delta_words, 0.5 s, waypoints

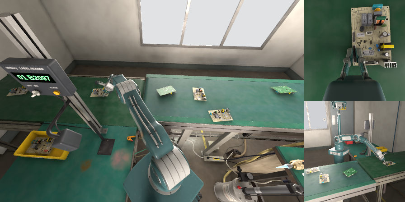R -412 711 659, -63 78 -3, -5 -1 100, 6. Base. Camera 1478, 0 77 64, 100 0 0

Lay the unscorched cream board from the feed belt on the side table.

R right 10 up 60 near 20 cw 6 close 6 B500500500
